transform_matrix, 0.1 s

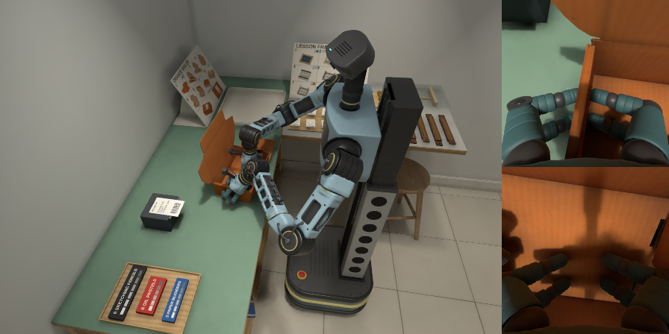R 413 -25 20, 5 -6 -100, -5 -100 6, 40, tips 19 -29 113, 19 28 112, -19 27 112, -19 -28 113. L 490 116 21, 62 -3 -78, -3 -100 2, 6, tips 19 11 108, 19 -11 108, -19 -13 109, -19 10 108. Base. Camera 212 992 1027, 14 -72 -68, -99 -16 -3
right matrix: 0.998 -0.045 0.050 0.413 -0.042 -0.997 -0.059 -0.025 0.053 0.057 -0.997 0.020; gripper: 0.040; thumb: 0.019 -0.029 0.113; index: 0.019 0.028 0.112; middle: -0.019 0.027 0.112; ring: -0.019 -0.028 0.113
left matrix: 0.781 -0.025 0.623 0.490 -0.010 -1.000 -0.028 0.116 0.624 0.015 -0.781 0.021; gripper: 0.006; thumb: 0.019 0.011 0.108; index: 0.019 -0.011 0.108; middle: -0.019 -0.013 0.109; ring: -0.019 0.010 0.108
base: 0.000 0.000 0.000

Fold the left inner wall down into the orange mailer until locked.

right matrix: 0.999 -0.044 0.031 0.413 -0.043 -0.998 -0.043 -0.025 0.033 0.041 -0.999 0.011; index: 0.019 0.029 0.113; middle: -0.019 0.029 0.113; ring: -0.019 -0.029 0.113
left matrix: 0.782 -0.034 0.622 0.490 -0.017 -0.999 -0.033 0.115 0.623 0.016 -0.782 0.029; gripper: 0.003; thumb: 0.019 0.010 0.108; index: 0.019 -0.010 0.107; middle: -0.019 -0.009 0.105; ring: -0.019 0.010 0.107
